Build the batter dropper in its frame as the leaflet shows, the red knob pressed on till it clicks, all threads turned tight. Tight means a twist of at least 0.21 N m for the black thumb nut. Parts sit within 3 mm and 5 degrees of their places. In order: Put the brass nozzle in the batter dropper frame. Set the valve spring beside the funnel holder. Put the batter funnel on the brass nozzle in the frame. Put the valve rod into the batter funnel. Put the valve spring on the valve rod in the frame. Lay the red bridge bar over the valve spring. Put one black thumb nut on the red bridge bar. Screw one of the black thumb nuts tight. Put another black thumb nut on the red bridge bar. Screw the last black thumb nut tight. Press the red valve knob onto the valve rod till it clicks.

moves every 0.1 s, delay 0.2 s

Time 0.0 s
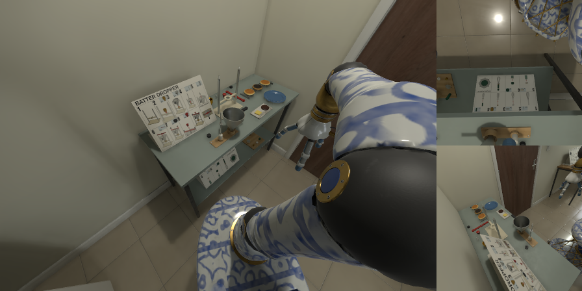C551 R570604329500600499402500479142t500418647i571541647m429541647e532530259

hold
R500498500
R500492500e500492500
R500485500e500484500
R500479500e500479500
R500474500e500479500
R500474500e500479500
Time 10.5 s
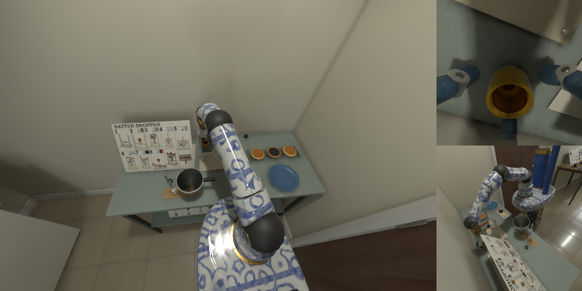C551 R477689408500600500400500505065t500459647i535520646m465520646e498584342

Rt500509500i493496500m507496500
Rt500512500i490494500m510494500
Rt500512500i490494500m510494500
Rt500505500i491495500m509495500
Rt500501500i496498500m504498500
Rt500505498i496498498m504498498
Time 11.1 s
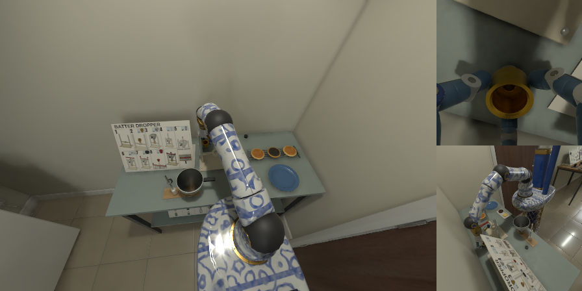C551 R477689408500600500400500505041t500472647i525514646m475515646e498584342

Rt500513495i487493494m513492494
Rt500520492i479488489m522487489
Rt500520491i477487488m523486488
R500498500
R500492500t500519492
R501484500
R503473499i478486488
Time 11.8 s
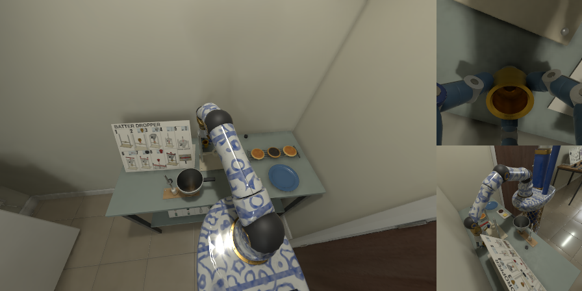C551 R477688408500600500400500505037t500474646i523514646m476514646e498584342

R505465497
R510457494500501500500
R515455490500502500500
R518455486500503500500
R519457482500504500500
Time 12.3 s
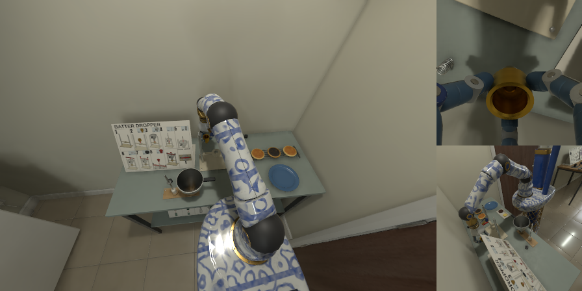C551 R481671406500600500400500506037t500474646i523514646m476514646e501573337

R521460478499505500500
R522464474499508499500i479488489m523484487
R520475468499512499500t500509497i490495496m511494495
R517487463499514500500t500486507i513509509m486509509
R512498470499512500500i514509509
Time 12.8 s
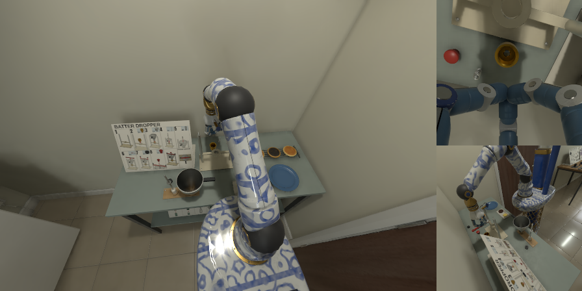C551 R491650394500600501402500518000t500490640i506502637m494502637e507554324

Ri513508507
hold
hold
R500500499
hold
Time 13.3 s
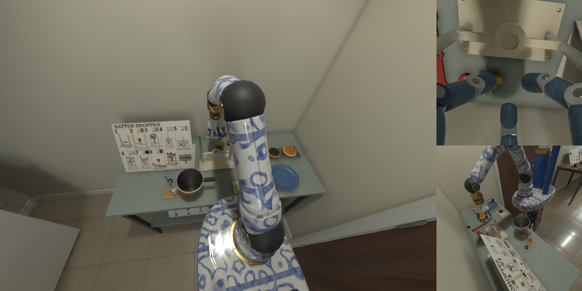C551 R495649385500600501405499530030t500477647i520511646m480511646e510546315

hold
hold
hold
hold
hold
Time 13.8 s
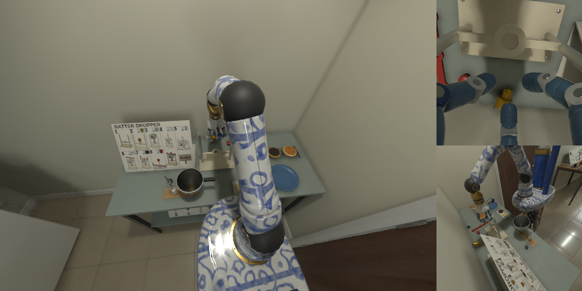C551 R495649385500600500405500530030t500477647i520511646m480511646e510546316

R500493502500499500500t500494500i505503500m495504500
R499486506500496500500t500489500i510506500m490506500
R498483517500489500500t500485500i513508500m486508500
R496485527501483500500i510506500m490506500
R494497534502480500500
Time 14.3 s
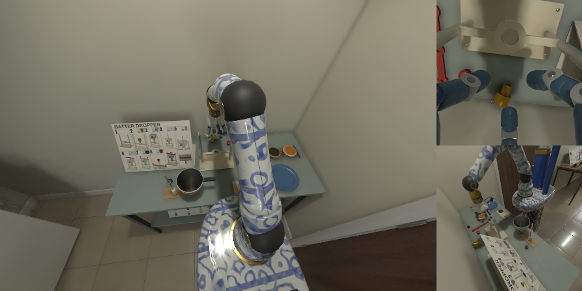C551 R495645387500600500403500526046t500468647i527515647m474515646e510546316

R494511537503478499500
R494526535504480498500
R495535532506483498500
R495541528507485498500
R496544524507488498500
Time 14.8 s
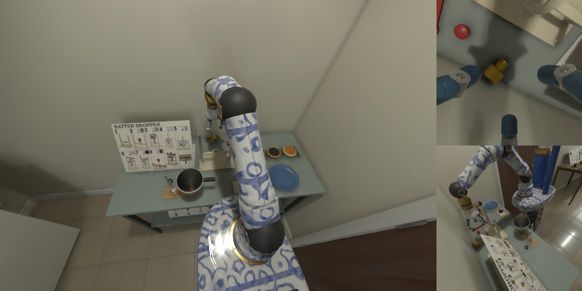C551 R492650405501600504401502489063t500460647i534520647m466520646e510556328

R496546520508490498500
R496547516509492498500
R497544511508495498500
R499539507506497499500
R500529503
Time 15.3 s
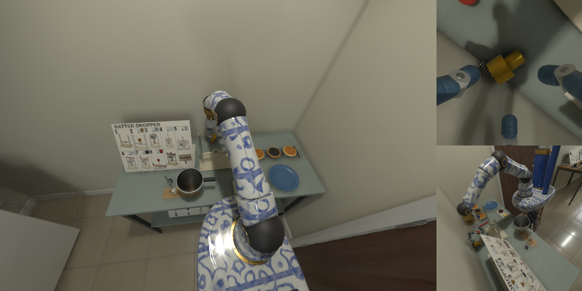C551 R490674417504599516405508470063t500460647i534520647m466520646e506570338

R500520501
R499510500501500500500
hold
hold
hold
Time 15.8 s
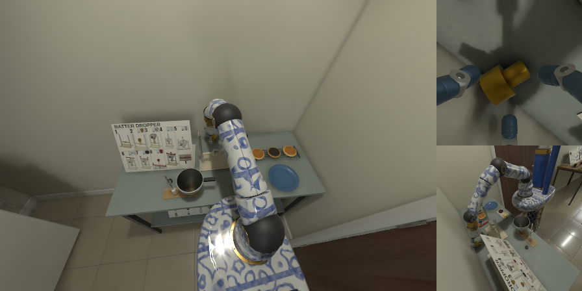C551 R490685418504598520406510468063t500460647i534520647m466520646e505578341

R499505504499500500500
R498510508498499500500
R499514507
R500515504
R500514501
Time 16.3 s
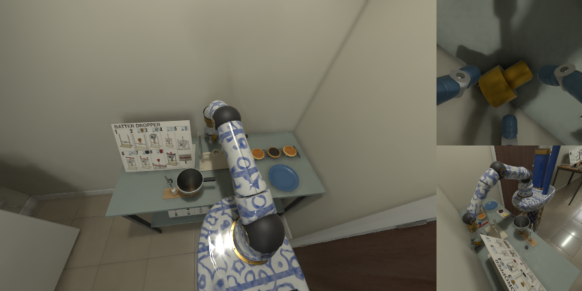C551 R489688420504598519406510468063t500460647i534520647m466520646e504581343

R500512500
R500508500
hold
hold
hold
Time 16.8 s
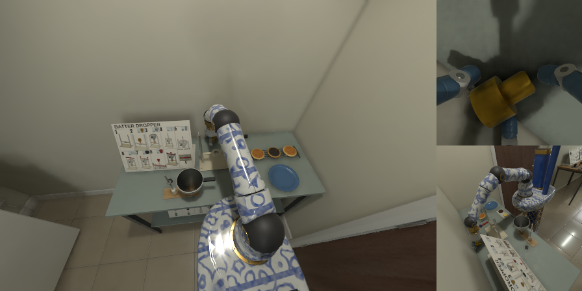C551 R489694421504598519406510467063t500460647i534520647m466520646e504586345

hold
Rt500503500i498499500m502499500
Rt500508500i493496500m507496500
Rt500506500i496497500m504497500
Rt500506499i492495498m508495498
Rt500514496i482490494m517490494
Rt500521492i474485488m526485488
R500498500t500521492i475486488m525485488
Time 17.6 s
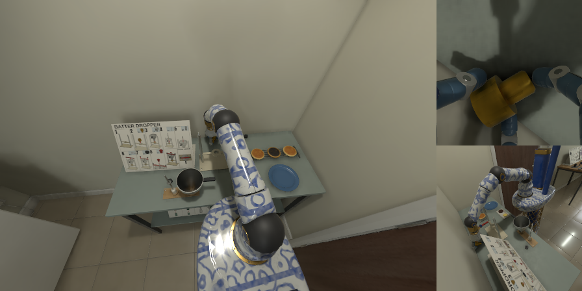C551 R489694421504598519406510467050t500467646i529516646m471517646e504586345

R500492500t500520492i477487489m523483489
R500484500500501500500i482491492m520481489
R499474497500502501500t500520492i484492492
R497468493500504501500m520480488e497476488
R495459489500507501500e494470483
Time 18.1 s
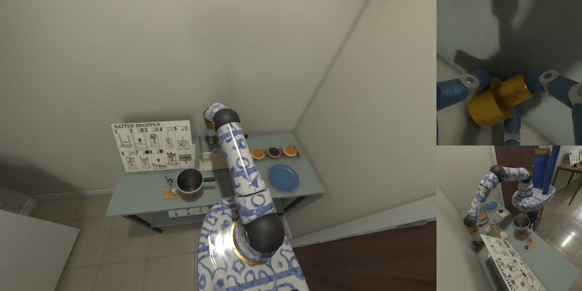C551 R489691421504598519406510468039t500470646i520511644m476518645e504584344

R492452484500509501500m519479488
R491449481500510502500
R489450479500511502500
R488451477499512502500m519478488
R487452475499511502500
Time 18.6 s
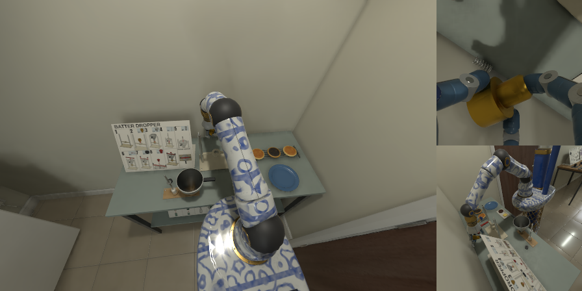C551 R486669414503598519402507481039t500470646i520511644m476517645e503567334

R486452474499510501500
R484454472499509500500i486492493m519477487
R479458470499506499500
R474463468
R467472467498498497500t500520492i488493494m519477487
